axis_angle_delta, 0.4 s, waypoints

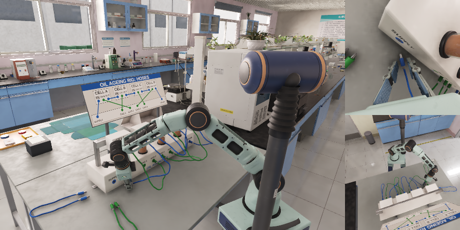R 457 435 31, 38 -23 -90, 87 -23 43, 30. Base. Camera -441 663 727, 83 -43 -34, -45 -89 2

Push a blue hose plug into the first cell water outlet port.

position: 0.1 0.0 -0.2; rotation: 0.64 0.72 0.28 0.1; gripper: 0.0
base: 0.0 0.0 0.0
